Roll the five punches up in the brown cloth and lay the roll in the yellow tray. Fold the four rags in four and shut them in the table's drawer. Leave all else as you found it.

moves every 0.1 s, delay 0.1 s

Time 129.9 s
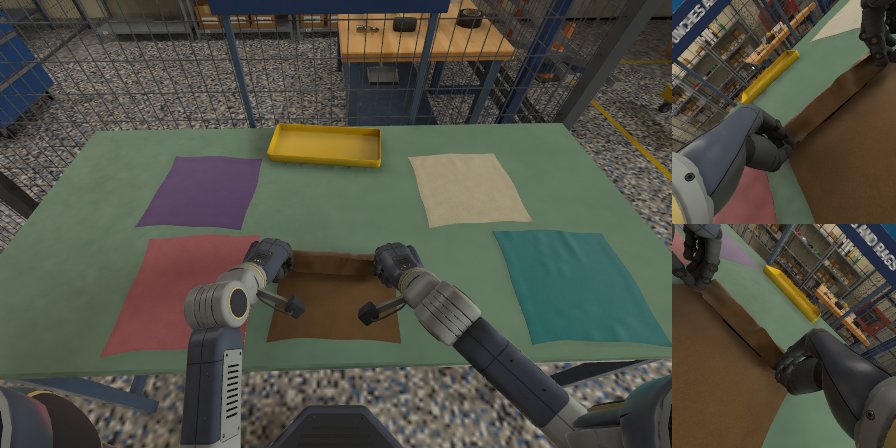C552 R525643329493597525475474593015t515531624i521561625m504562625r487563622l472565610e593620242 L473643331507596525476526407016t515469624i522437626m504439625r488438622l472434610e466627222 E500552

R499500499t500493501i499508499m499507500l501505499 Lr500494499l501496499
Rt500499500i500503500
Rl500503500
hold
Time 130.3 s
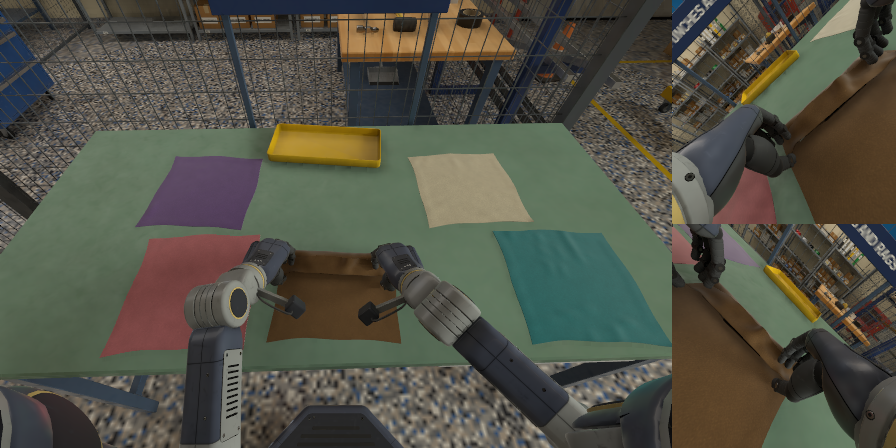C552 R525643329493597525475474593023t515528624i521566625m504566625r487566622l472568609e593620242 L473643331507596525476526407023t515473625i522434626m504435625r488433621l472432609e466627222 E500552

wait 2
R499495498498500499500 L500495498498500500500
R499491497497500499500 L500491497497500501500
R499489496497500499500 L499489496496500501500
R499488495496500499500 L499488495496500501500
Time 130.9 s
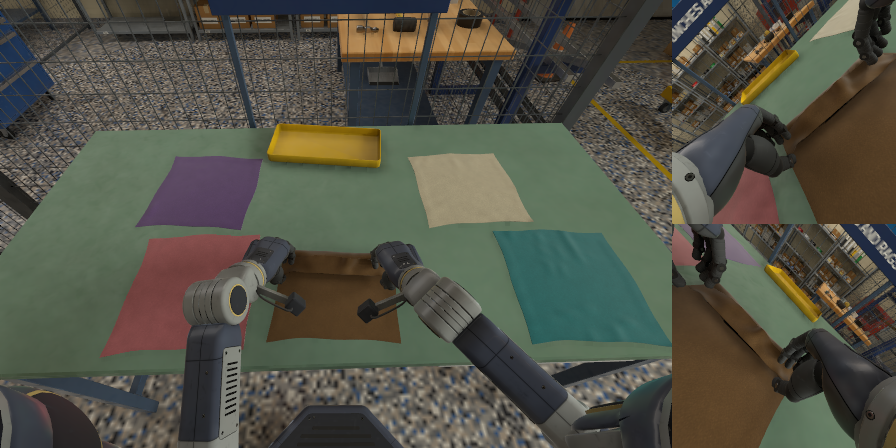C552 R525641328494597522475477594023t515528624i521566625m504566625r487566622l472568609e591622243 L473641330506597522475523406023t515473625i522434626m504435625r488433621l472432609e463628225 E500552

R499488496496500499500 L500488496496500501500
R499490496497500499500 L500490496497500501500
R499494497498500499500
L499498498499500500500
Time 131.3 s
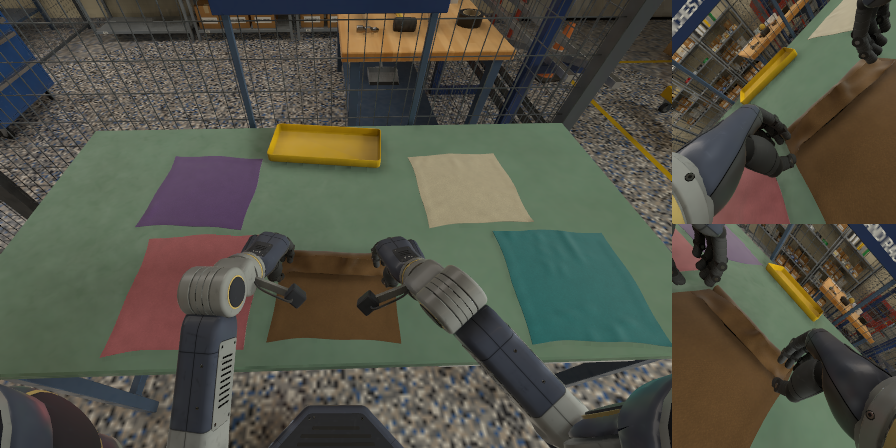C552 R525636326495598517474482595023t515528624i521566625m504566625r487566622l472568609e588624246 L473636329504598518475518405023t515473625i522434626m504435625r488433621l472432609e458630229 E500552

hold
hold
hold
L500500499
R500500501499500500500 L501500502499500500500
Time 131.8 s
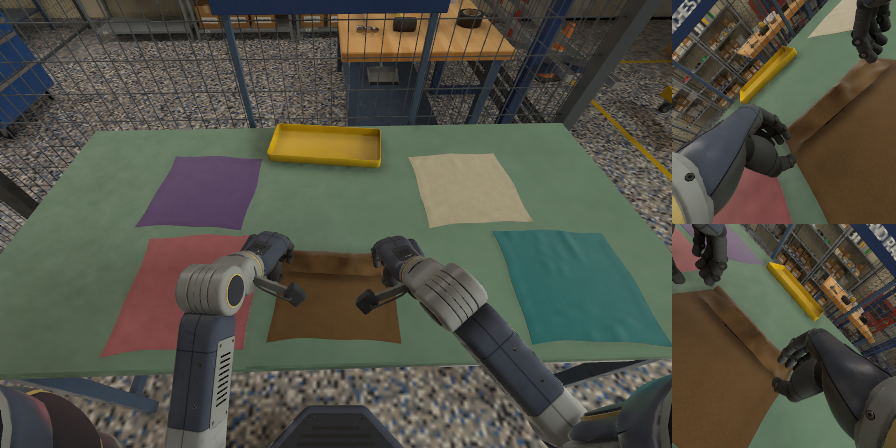C552 R525636326496599517474483595023t515528624i521566625m504566625r487566622l472568609e587624246 L473636329505598517475517405023t515473625i522434626m504435625r488433621l472432609e458630230 E500552

R501501505497500499500 L502501505497500501500
R501503509495500498500 L502503509495501501500
R501504512493500498500e479508515 L502504511493501501500
R501506511492500498500e483505517 L501506511492500502500e449497542
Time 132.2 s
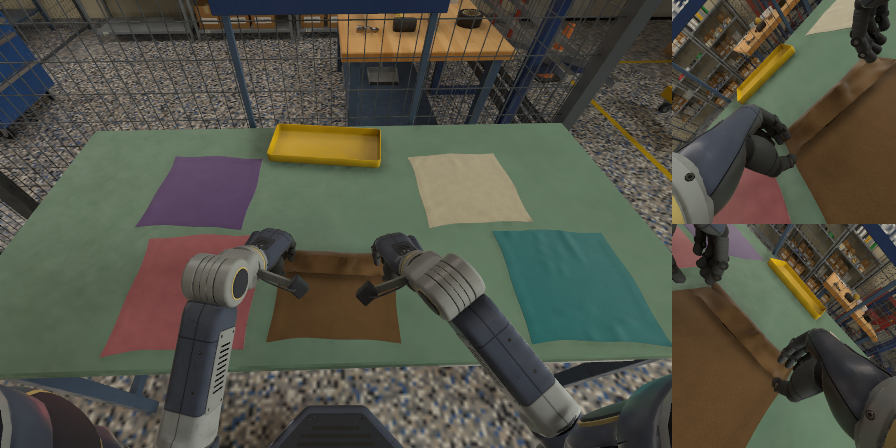C552 R526637330498600509474490596023t515528624i521566625m504566625r487566622l472568609e581626250 L474637332503600509474510404023t515473625i522434626m504435625r488433621l472432609e443632242 E500552

R501507508493500498500e494500518 L501507509493500502500
R502508506495500499500e500498512 L501508506495499502500
R502510502 L502510503
R501511500 L501511500500500500500
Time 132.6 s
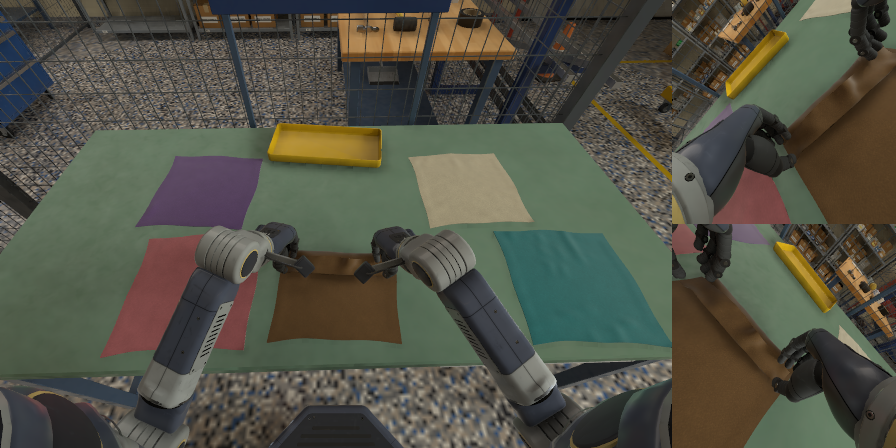C552 R526641332499600501474499596023t515528624i521566625m504566625r487566622l472568609e579627254 L474642335500600501475501403023t515473625i521434626m504435625r488433621l472432609e433630251 E500552

R500510499 L500509498
R499506499 L499506499
R500503499 L499504500
Li499501500
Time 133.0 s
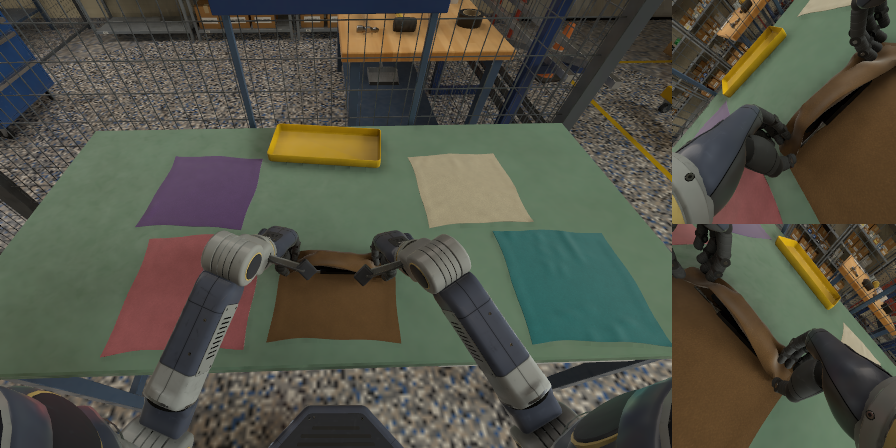C552 R526644333499600501474498596023t515528624i521566625m504566625r487566622l472568609e578627252 L474644335501600502475502403023t515473625i522434626m504435625r488433621l472432609e436631248 E500552

Ri500499501
hold
Lm499499500
Li500501499
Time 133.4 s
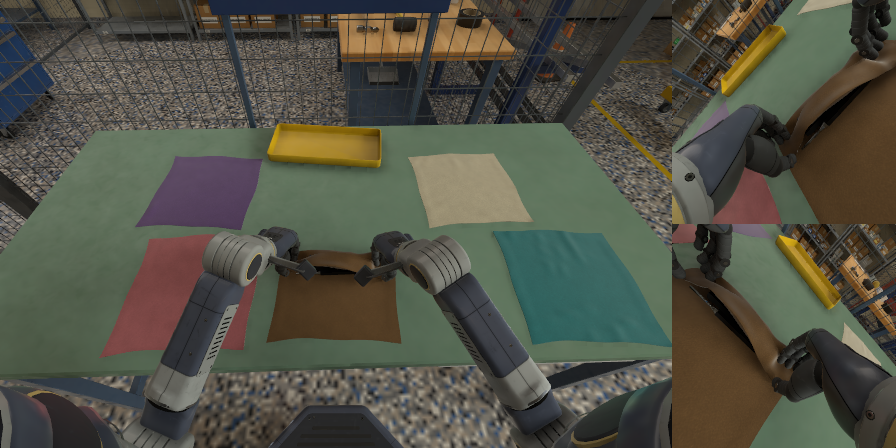C552 R526644333499600501474498596023t515528624i521566626m504566625r487566622l472568609e578627252 L474645335501600502475502403023t515473625i521434626m504435625r488433621l472432609e436631248 E500552

R500501503 L500500502
R500501507 L500500506
R501500510 L500500510
R501500512i500501499 L500500512
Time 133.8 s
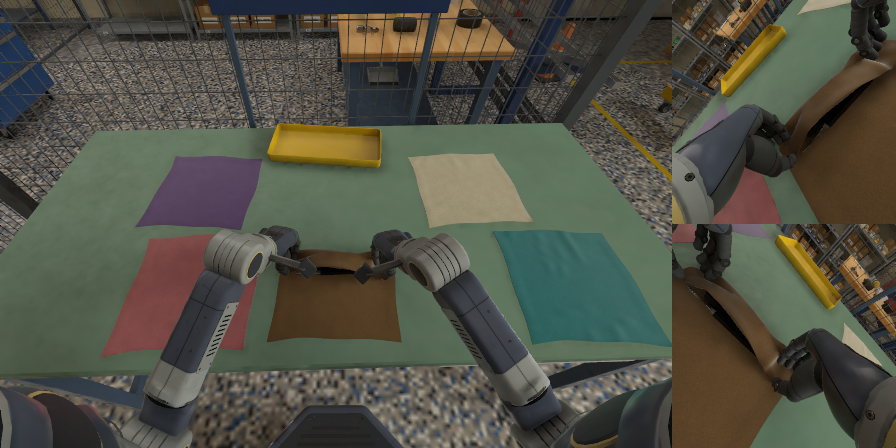C552 R526645335499600501474498596023t515528624i521564626m504566625r487566622l472568609e579627255 L474645337500600502475502403023t515473625i521435625m504434625r488433621l472432609e433630252 E500552

R501500512 L500500513i500499501
R501500512i500502500 L500500512
R500500511 L500499511
R500500509m500499500 L500499510t500499499
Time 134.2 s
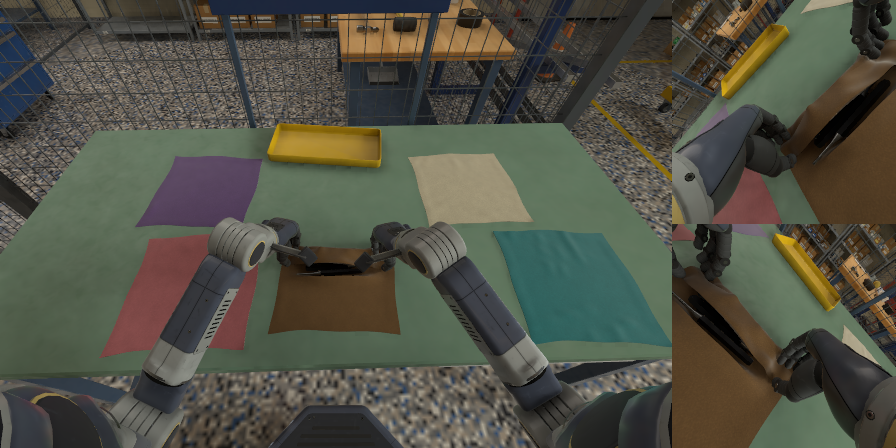C552 R527645340499600501474499596023t515528624i521565625m504566625r487566622l472568609e581625260 L474645343500600502475502403024t515473625i521434626m504434625r488433621l472432609e429628258 E500552

R501500506i500502500 L500500506
Rm501499500
hold
Ri500502501
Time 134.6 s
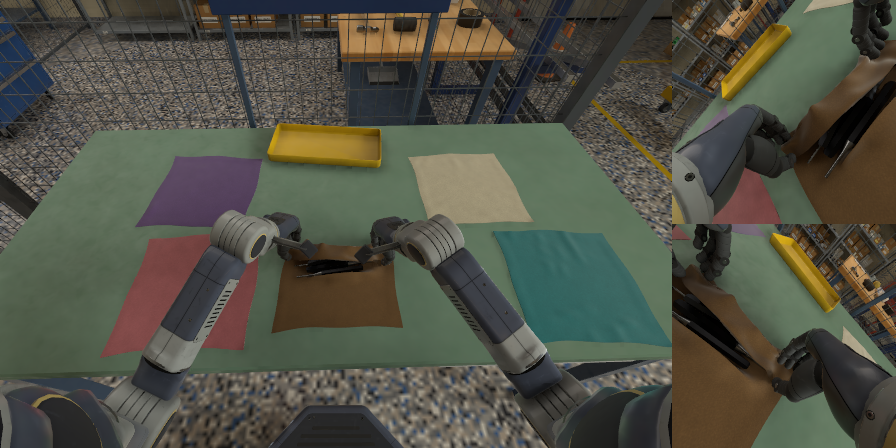C552 R527645343499600501474499596023t515528624i521566625m504565625r487566622l472568609e582624262 L474645345500600502475502403023t515472624i521434626m504434625r488433621l472432609e428627260 E500552

Rm500501500
R499498499 L500499499
R499496499t500500501
R497497499 L501498498
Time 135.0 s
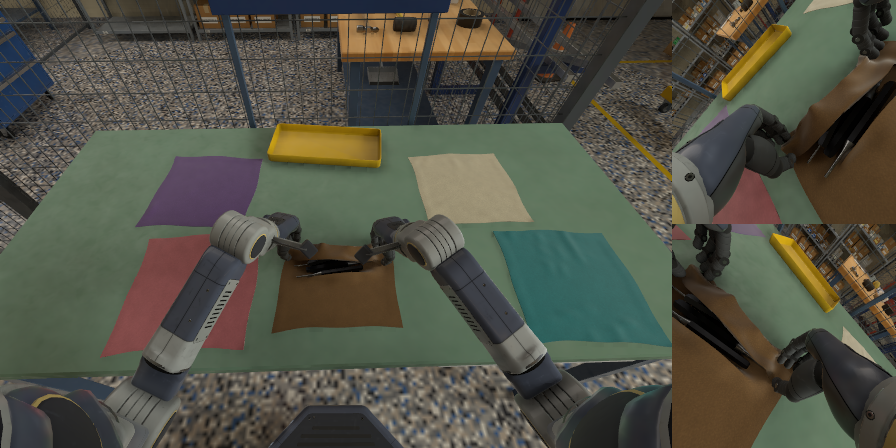C552 R527644343499600501474499597024t515528624i521566626m504566625r487566622l472568609e582624262 L474645345500600502475502403023t515472624i521434626m504434625r488433621l472432609e428627260 E500552

R495498499 L502497498
R494498500i500499500
R494499500 L501498499
Rt500500499
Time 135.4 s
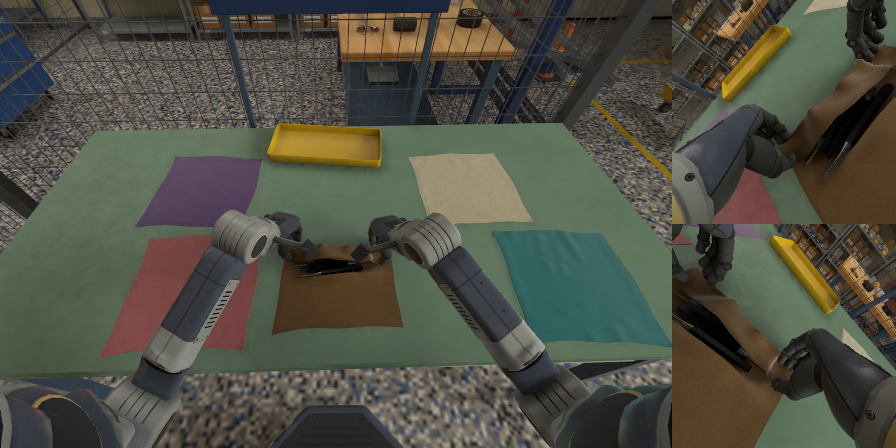C552 R524644343499600501474498597023t515528625i521566626m504566625r487566622l472568609e581623264 L475644345500600502475502403023t515472624i521434626m504434625r488433621l472432609e428627260 E500552

hold
hold
hold
Rt500502500i500497500m500497500r500497500l500497500 Lt500499501i500504500m500503500r500502500l500503500
Rt500504500i500494500m500495500r500495500l500495500 Lt500497501i500506500m500505500r500505500l500505500
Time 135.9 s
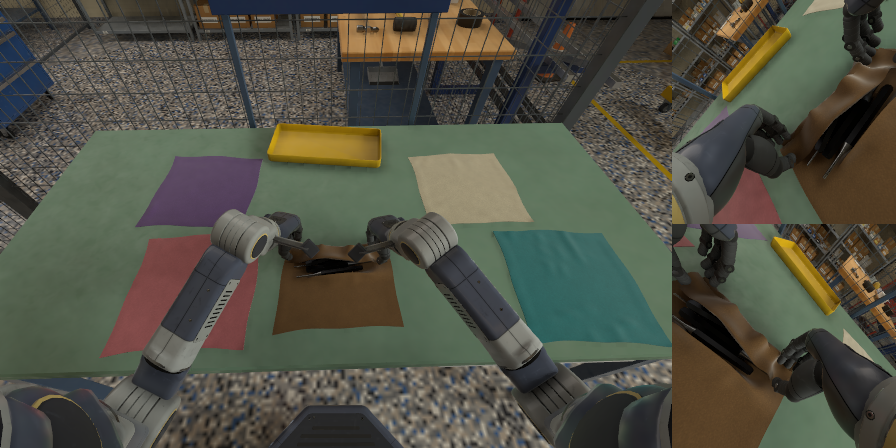C552 R524644343499600501474498596020t515529624i521564626m504565625r487565622l472567609e581623264 L475644345500600502475502403021t515471624i521436626m504435625r488434621l472434609e428627260 E500552

Rm500495500r500495500l500495500 Lt500496501i500507500m500505500l500505500
Rt500504500i500494500m500495500r500495500l500495500 Lt500494500i500507500m500506500r500505500l500506500
R500499499t500503500i500494500m500495500r500495500l500495500 Lt500494500i500507500m500505500r500505500l500506500
Rt500503500i500494500m500495500r500495500l500495500 L500499499t500493500i500507500m500506500r500505500l500506500
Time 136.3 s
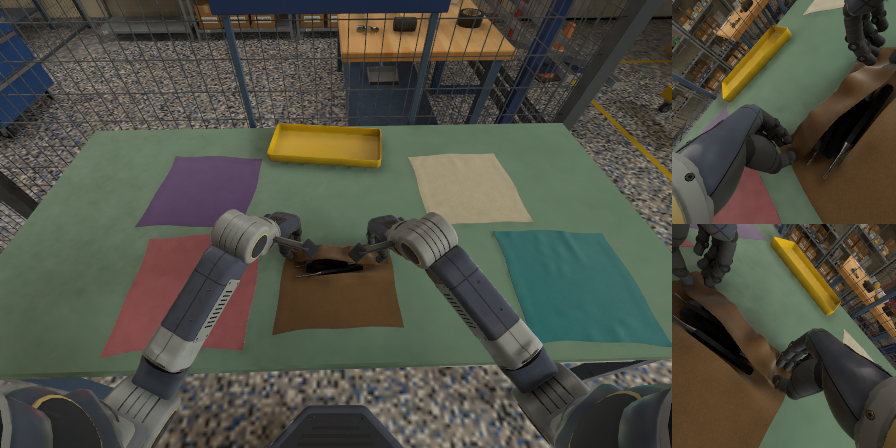C552 R524644343499600501474498596009t515533624i521556626m504558626r487558622l472560609e581623264 L475644345500600502475502403007t515465625i521445626m504442626r488441621l472441609e428627260 E500552

Rt500504501i500494500m500495500r500494500l500495500 Lt500494499i500507499m500506499r500505500l501506500
Rt500504500i500494499m500495500r500494500l500495500 Lt500493499i500508498m500506499r500505500l501506500
Rt500505500i500493499m500495500r500494500l501495500 Lt500493499m501506499r500505500l500506500
Rt500506500m500494500r500494500l501495500 Lt500498499m501505500r500505500l500505500
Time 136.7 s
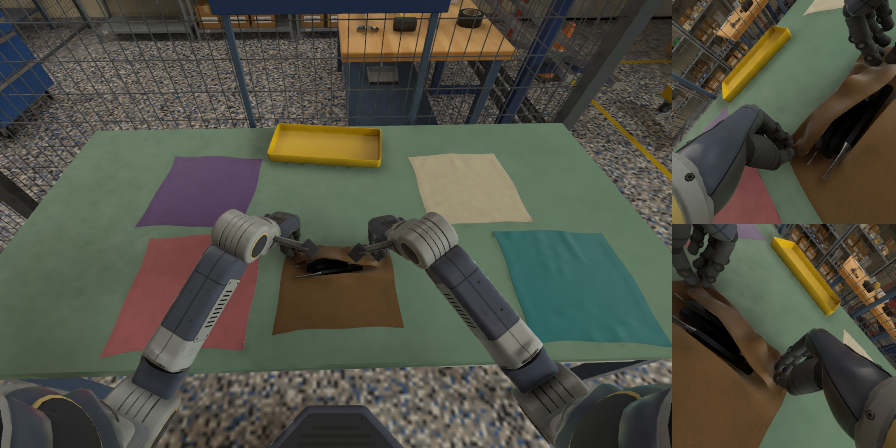C552 R524644343499600501474498596000t515537625i521550625m504553626r487552622l472555609e581623264 L475644345500600502475502403001t515463626i521449626m504447626r487446622l472448610e428627260 E500552

Ri500497499m500494500r500495500l500495500 Lm500506500r500505500
Rt500507499l500496500 Lt500496499i500503499m500503500r500505500
Rt500508499m500497499 Lt501484496i499507498m500501499
Lt503473490i499512495m501503497
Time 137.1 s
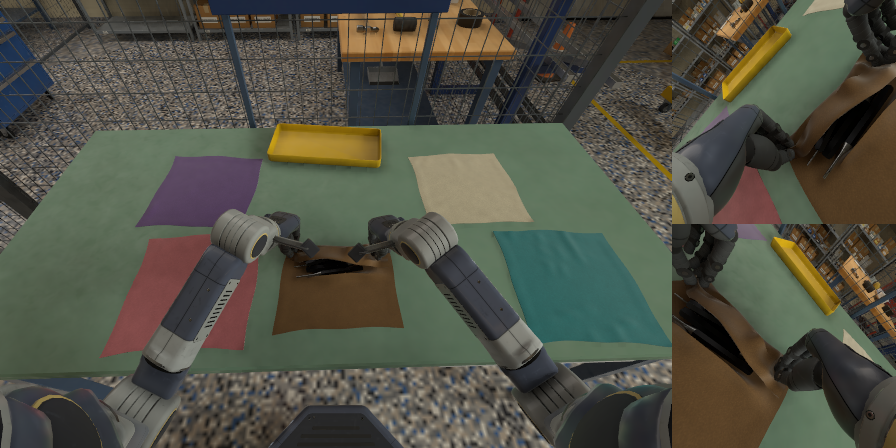C552 R524644343499600501474498596000t515540625i521550625m504548626r487547622l472550609e581623264 L475644345500600502475502403000t515463625i521449626m504451626r487452622l472451610e428627260 E500552

Rt501511496i499495498m500497498 Lt504464483i498519491m501507495
Rt502522490i498489495m500493496 Lt504465483
Rt504532483i498482492m501490495
Li498520491m500508496
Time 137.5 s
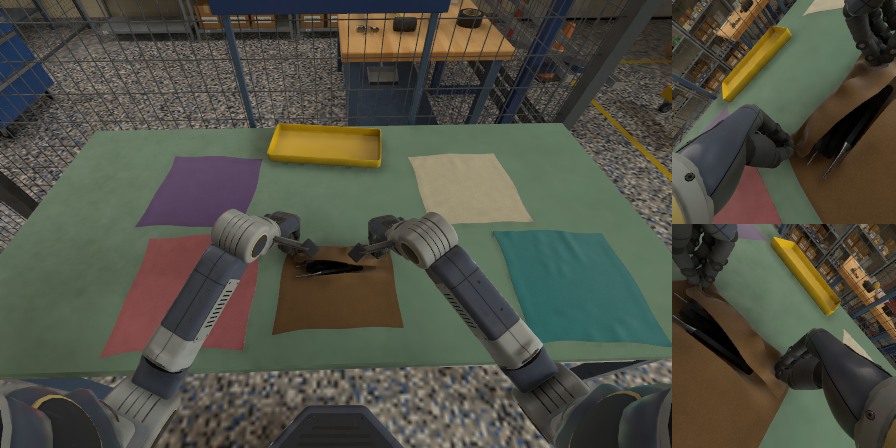C552 R524644343499600501474498596000t514544624i520551626m504547625r487547622l472549609e581623264 L475644345500600502475502403000t515460625i521448626m505450625r487453622l472451610e428627261 E500552

hold
hold
hold
R500497500 L500498500e495497505
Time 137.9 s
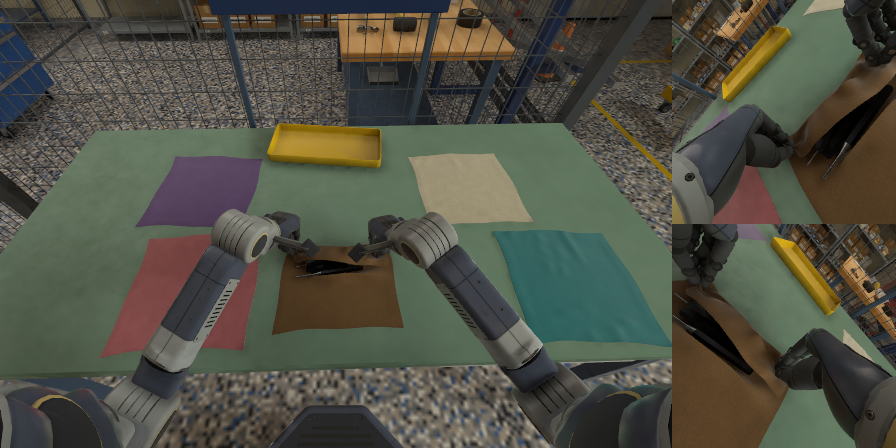C552 R524644343499600501474498596000t516545624i521552626m508548626r487547622l472549609e581623264 L475644345500600502475502403000t514459625i521449626m503451625r487453622l472451610e428627261 E500552

R500495502 L500495502
R500493503 L500493503
R500493503 L501492503
R501492504 L500492504
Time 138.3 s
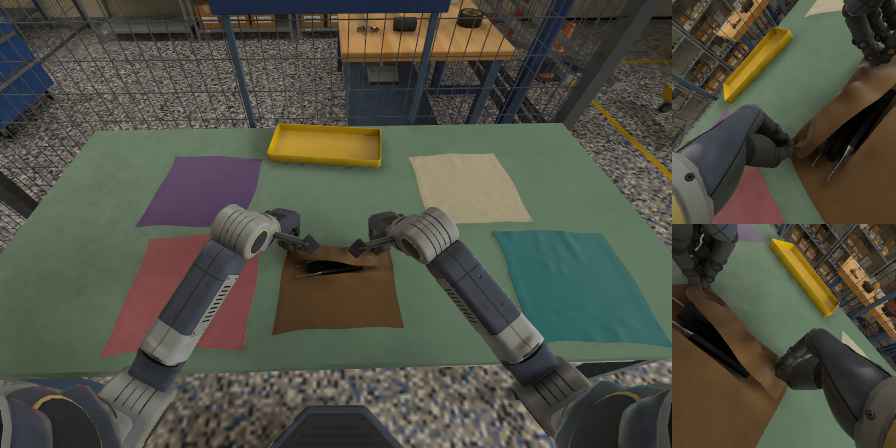C552 R524641344499600501474499596000t516545624i521552626m508548626r487547622l472549609e582622267 L475641346500600502475502403000t514459625i521449626m503451625r487453622l472451610e426625264 E500552

R501492504t500509497i500493497m497500498r500504500l500502500 L500492504
R501493503l500504500 L500493503
R500495502t500510496i499492497 L500494502
R500497500t501514494i499490496m499498498l500502500
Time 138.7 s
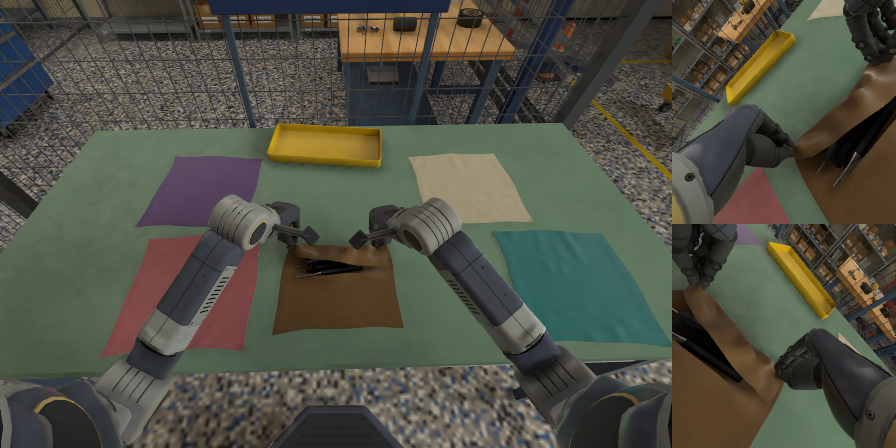C552 R524638346499600501474498596000t515545624i521553626m504549625r487551622l472553609e583621270 L475638348500600502475502403000t514459625i521449626m503451625r487453622l472451610e425624267 E500552

Rt501509496i499493497m500499499
R500499499t500502499i500496499m499500500
Rt500500499i500497499
Rt500501499
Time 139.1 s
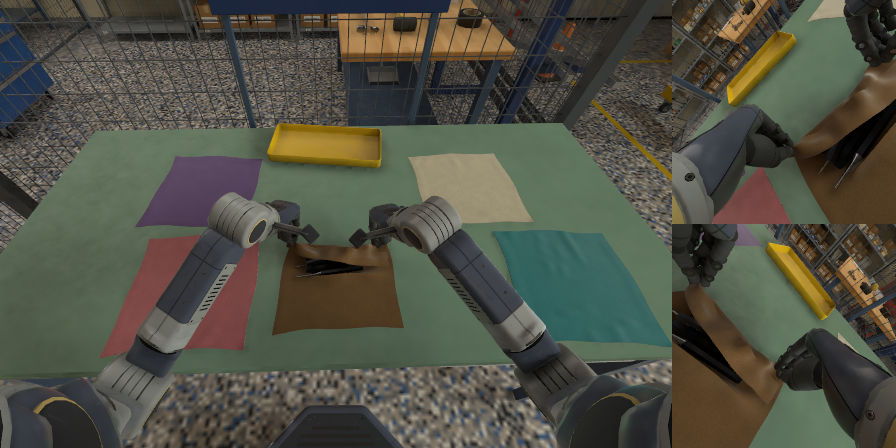C552 R524638346499600501474498596000t515543624i522552626m503550625r487551622l472553609e583620270 L475638348500600502475502403000t514459625i521449626m503451625r487453622l472451610e425624268 E500552

hold
Rm501500500
Rt500502499i499498499m500501500r500501500l500501500 L500498500
R501499499t500495500i500504500m500506500r500506500l499506500 L500495503
R501498500t500486501i500513501m500516503r500513500l499513500 L500493505
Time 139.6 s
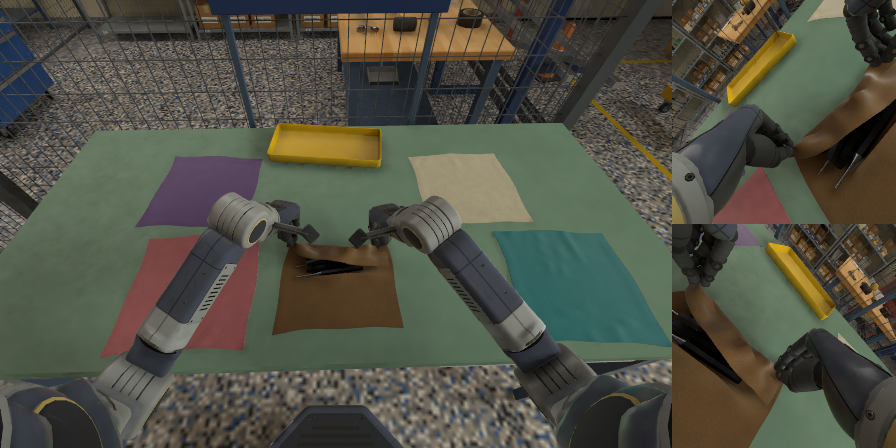C552 R524638346499600501474498596000t515543623i522552626m504550625r487551622l472553609e583620270 L475638348500600502475502403000t514459625i521449626m503451625r487453622l472451610e424623269 E500552

R501498500t500483501i500513501m500512500r500515500l500513500 L500491507
R501498500i500512500m501511500l501510500 L499489509
R502498499r500506500l501506500 L499488511
R502498499t500498500m500504500 L500490511
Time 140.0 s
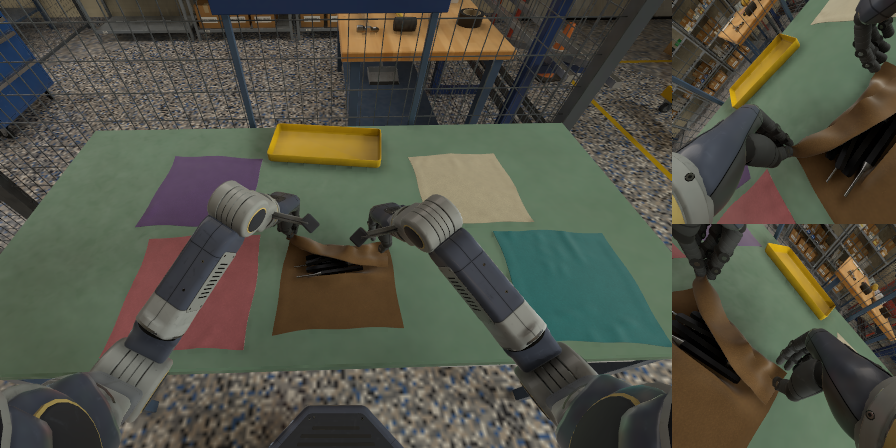C552 R525637346499600501474498596025t514526624i522567626m504566625r487567622l472568609e583620271 L475633353500600502475502403000t514459625i521449626m503451625r487453622l472451610e423620275 E500552

R502498500t501500500i499500499 L500493512
R502498500 L499497514
R501498500 L499501515
R501498499 L499503514
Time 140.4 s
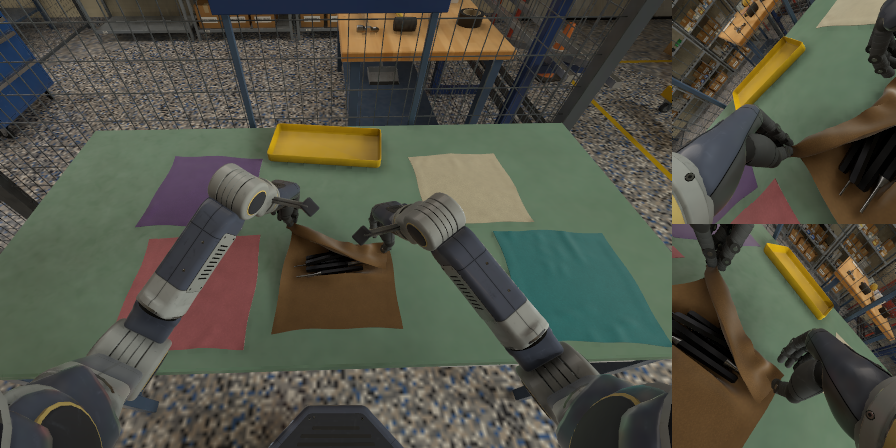C552 R526637347499600501474498596026t515526624i521567625m504567625r487568622l472570609e584620271 L475632358500600502475502403000t514459625i521449626m503451625r487453622l472451610e423617280 E500552

R501498499 L499505513
R501498499 L499505512
R501498500 L499504509
L499502506
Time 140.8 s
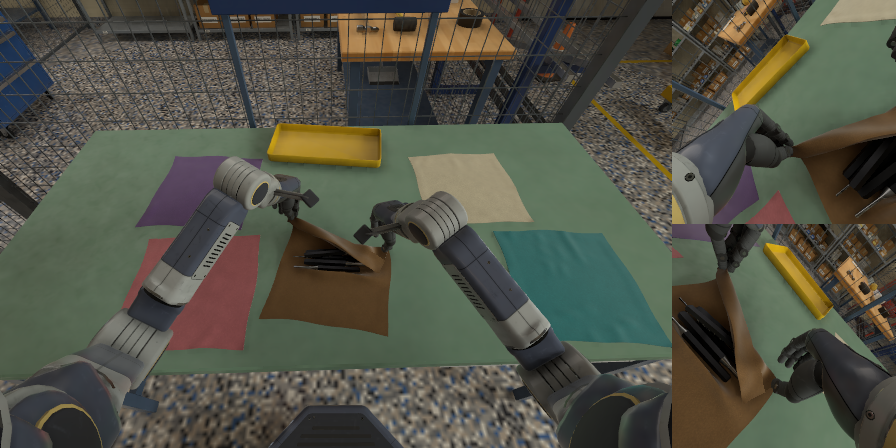C552 R526636347499600501474498596026t515526624i521567625m504567625r487568622l472570609e584620271 L474634364500600502475502403000t514459625i521449626m503451625r487453622l472451610e423615282 E500552

L500501503
hold
hold
hold
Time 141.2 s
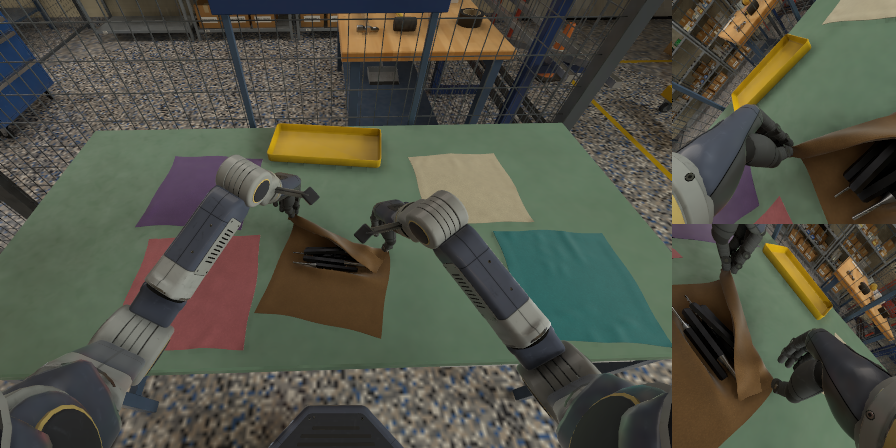C552 R526636347499600501474498596026t515526624i521567625m504567625r487568622l472570609e584620271 L474635366500600502475502403000t514459625i521449626m503451625r487453622l472451610e423615283 E500552

hold
hold
hold
hold
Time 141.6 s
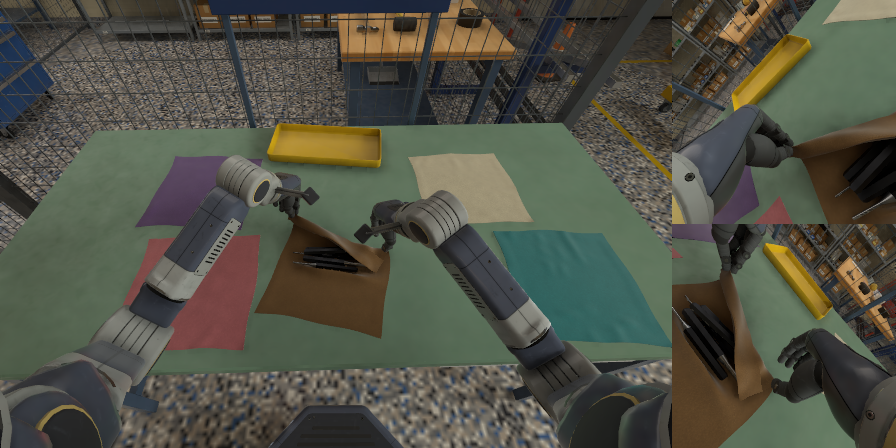C552 R526636347499600501474498596026t515526624i521567625m504567625r487568622l472570609e584620271 L474635366500600502475502403000t514459625i521449626m503451625r487453622l472451610e423615283 E500552

L499499499
hold
hold
hold
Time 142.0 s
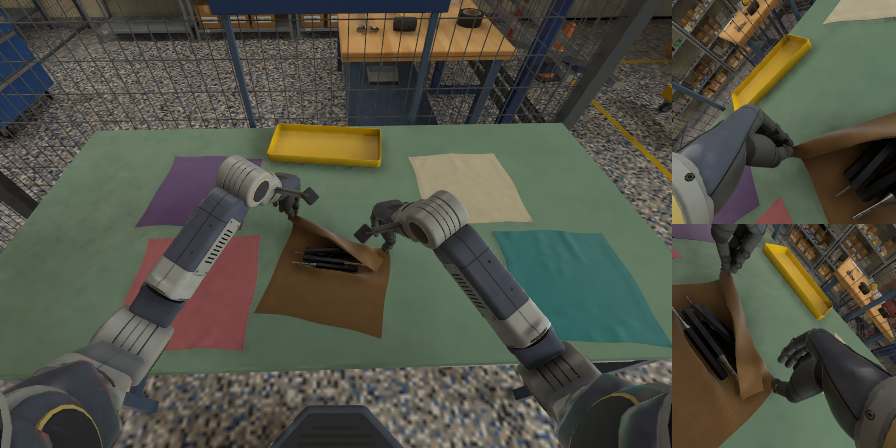C552 R526636347499600501474498596026t515526624i521567625m504567625r487568622l472570609e584620271 L474635366500600502475502403000t514459625i521449626m503451625r487453622l472451610e423615283 E500552

hold
hold
hold
hold
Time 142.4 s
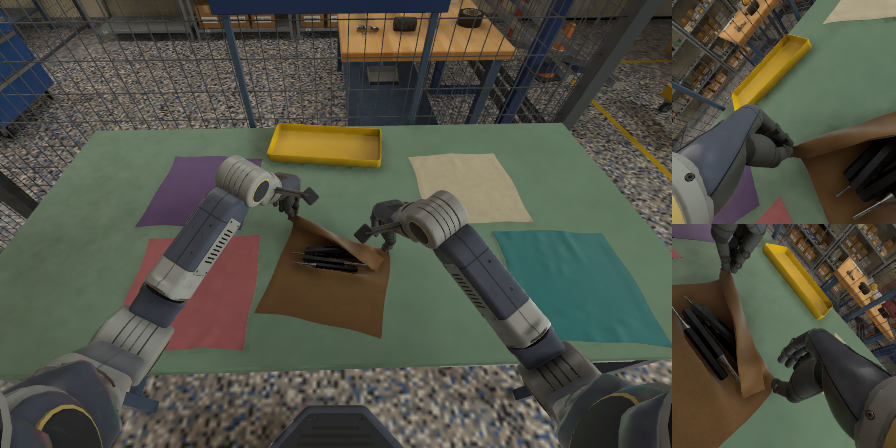C552 R526636347499600501474498596026t515526624i521567625m504567625r487568622l472570609e584620271 L474635366500600502475502403000t514459625i521449626m503451625r487453622l472451610e423615283 E500552

hold
hold
hold
hold
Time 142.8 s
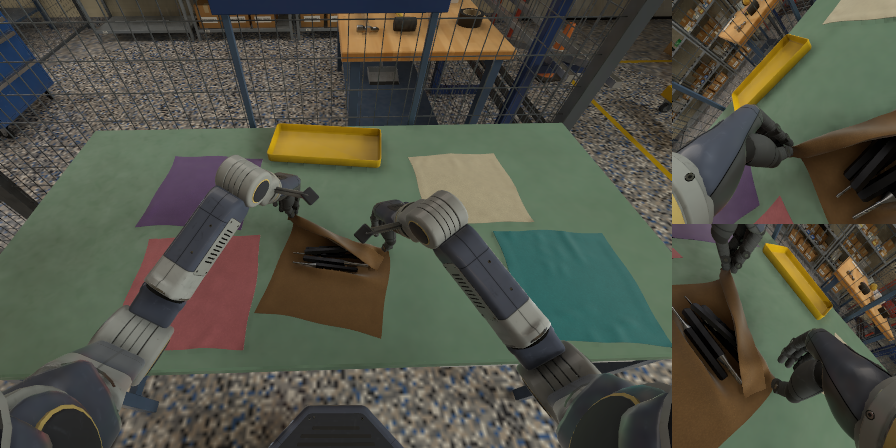C552 R526636347499600501474498596026t515526624i521567625m504567625r487568622l472570609e584620271 L474635366500600502475502403000t514459625i521449626m503451625r487453622l472451610e423615283 E500552

hold
hold
hold
hold
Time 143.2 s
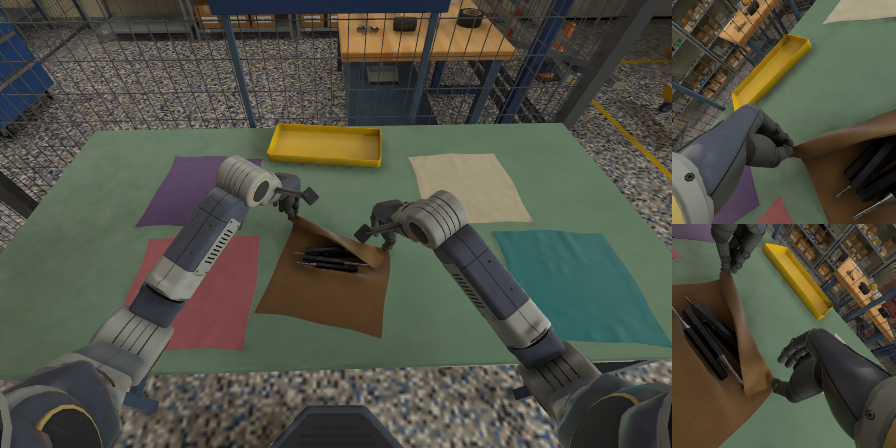C552 R526636347499600501474498596026t515526624i521567625m504567625r487568622l472570609e584620271 L474635366500600502475502403000t514459625i521449626m503451625r487453622l472451610e423615283 E500552

hold
hold
hold
hold
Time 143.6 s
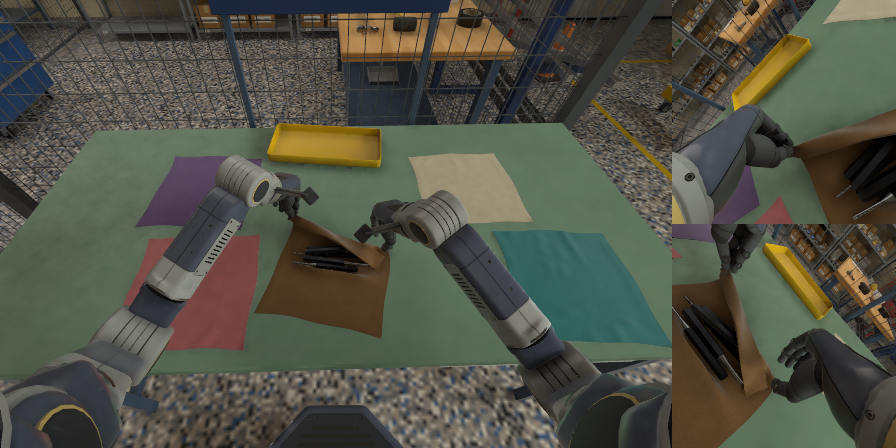C552 R526636347499600501474498596026t515526624i521567625m504567625r487568622l472570609e584620271 L474635366500600502475502403000t514459625i521449626m503451625r487453622l472451610e423615283 E500552

R499500495500502500500t500501500i500501500m500499500r500497500l500497500
R498500491500505500500t500508498i500497499m500498499
R497501488500507499500t500503500i500498500m500498500l500498500
R496501486500507499500t500508498i500496499m500498499e495504495
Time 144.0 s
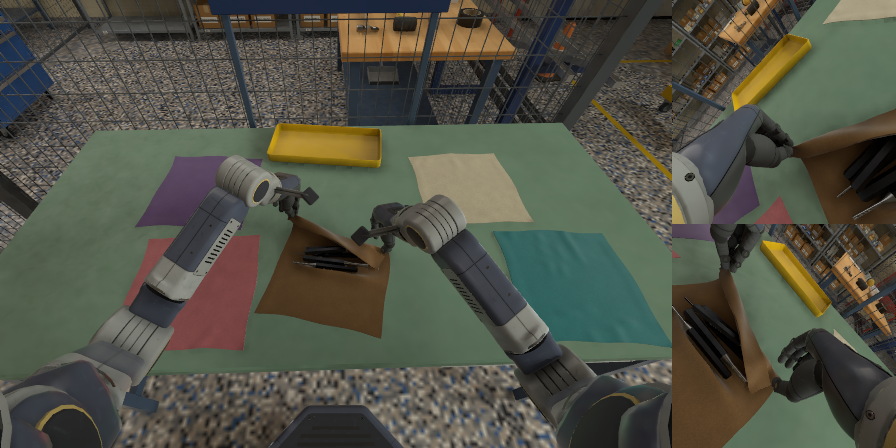C552 R525637343500600501481499598020t515531624i521565625m504566625r487565622l472567609e582621269 L474635366500600502475502403000t514459625i521449626m503451625r487453622l472451610e423615283 E500552

R495502485500508500500t501516495i500492498m500495498e495505494
R496502485500509500500t500501500i500501500m500499500
R495502485500508500500t501504499i500498500m500498500
R495502485500508500500t499489504i500504502m500502502
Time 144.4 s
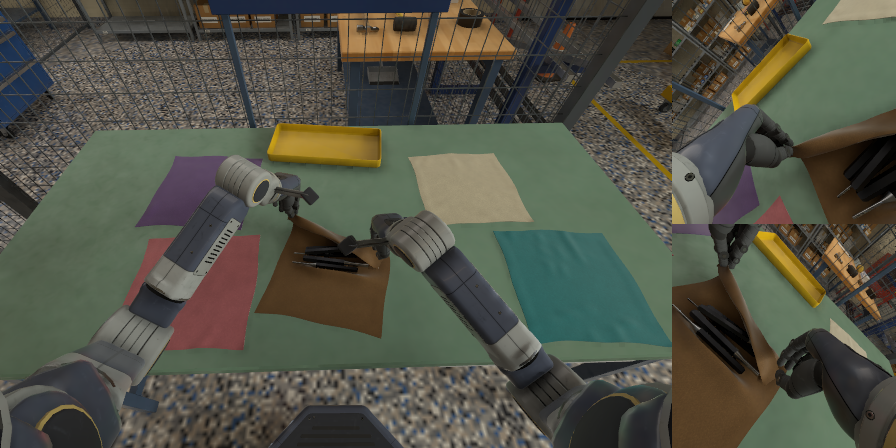C552 R524637338500600502492498600011t516537622i521563624m504563624r487565622l472567609e579624266 L474635366500600502475502403000t514459625i521449626m503451625r487453622l472451610e423615283 E500552

R496506488500507500500
R498510491500505500500t499492502
R499513495m500501500
R500514498
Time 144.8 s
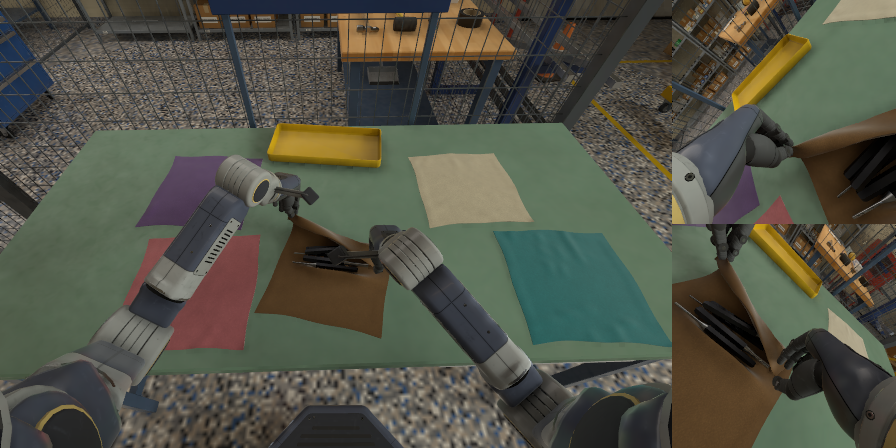C552 R522642334500600502500498600021t515529624i521564625m504565626r487565622l472567609e576627260 L474635366500600502475502403000t514459625i521449626m503451625r487453622l472451610e423615283 E500552

R500512499
R500509499
hold
R500503498
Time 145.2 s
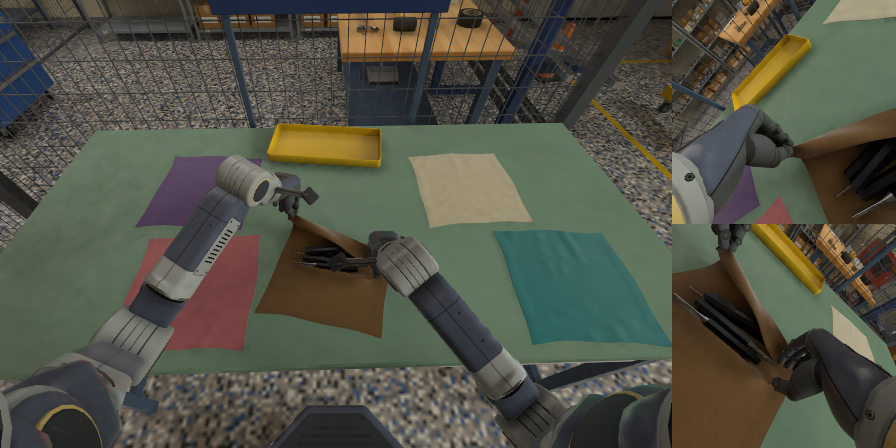C552 R523645334500600502500498600021t515529624i521564625m504564625r487565622l472567609e574628257 L474635366500600502475502403000t514459625i521449626m503451625r487453622l472451610e423615283 E500552

hold
hold
R500502500t500496500i500505500m500505500r500504500l500504500
R501502501t500487500i500515500m501515500r500513500l500512500
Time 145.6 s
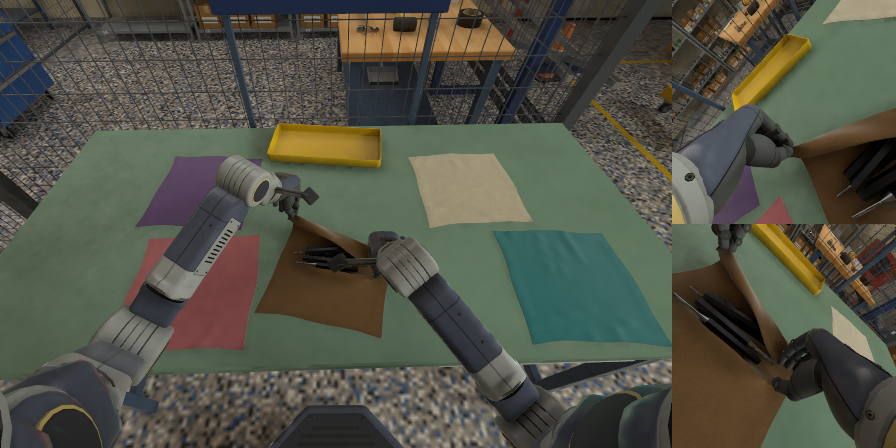C552 R523645335500600502500498600021t515528624i521564625m504565625r487566622l472568609e574628257 L474635366500600502475502403000t514459625i521449626m503451625r487453622l472451610e423615283 E500552

R501502502t500479500i500527499m501526500r500520500l499520500
R501502503t501469499i500537498m501535499r501519501l500520499
R501502503t501462496i500541494m501536497r500521500l501519495
R500502502t502463493i500534490m500535494r500520499l502512495
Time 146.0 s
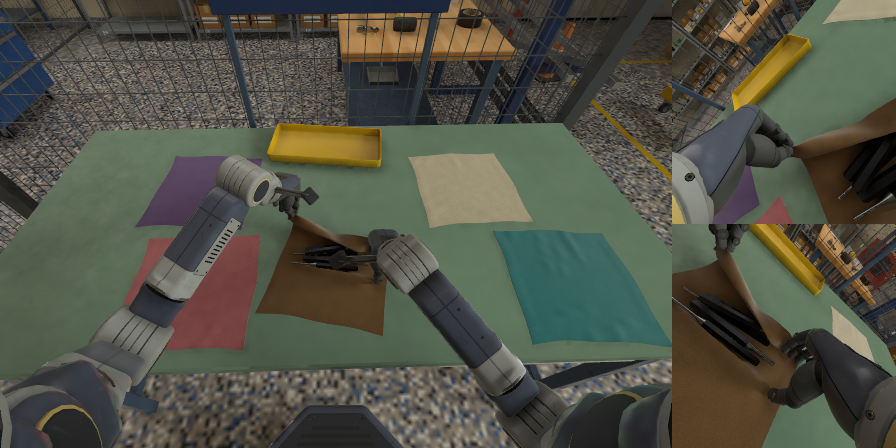C552 R523645336500600502500498600087t515500625i521603624m505600624r488590623l472593608e575627259 L474635366500600502475502403000t514459625i521449626m503451625r487453622l472451610e423615283 E500552

R500502502t502472491i501521491m500526494l501509496
R501500502t500492497i500498501r500509499
R501499502t499506503i500488506m499492504r500505500l499506497
R500499502t498512505i500487506m499484506l499505497
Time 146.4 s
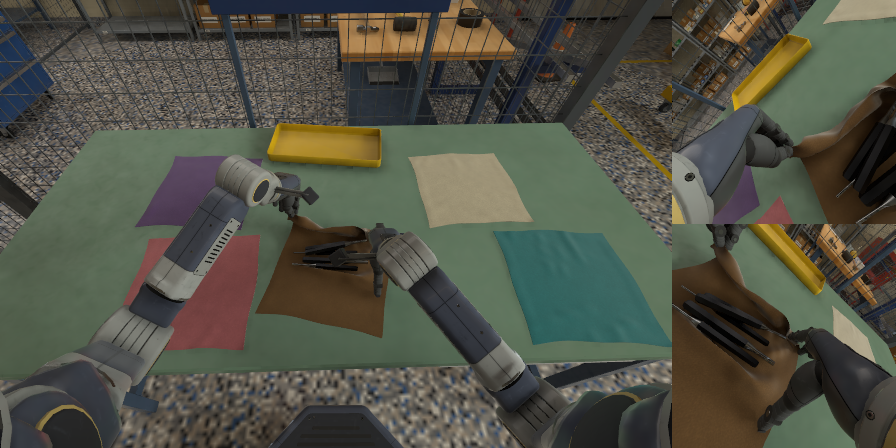C552 R523646337500600502500498600096t516480620i521612622m505619621r487607622l473601604e575627260 L474635366500600502475502403000t514459625i521449626m503451625r487453622l472451610e423615283 E500552

R500500502i500492504m499484506l499504498
R501500502i500495502m500491503
R501500502t500502501m500494502
R500501502i501498501m500494501
